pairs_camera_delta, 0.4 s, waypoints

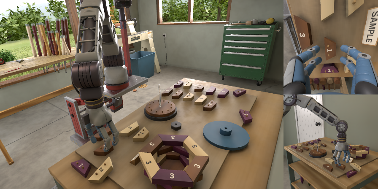R -136 165 634, 9 89 45, 75 24 -62, 54, tips 18 -36 147, 18 34 147, -18 34 147, -18 -34 147. Base. Camera 472, -8 -90 -43

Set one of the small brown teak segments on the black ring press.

position x=+0 y=+2 z=+0 rotation rx=-0.2 ry=-0.2 rz=-0.1 grip=-1 thumb thumb_x=+0 thumb_y=+2 thumb_z=+0 index index_x=+0 index_y=+0 index_z=+0 middle middle_x=+0 middle_y=+0 middle_z=+0 ring ring_x=+0 ring_y=+0 ring_z=+0 | base forward=+0 left=+1 turn_left=+0.0
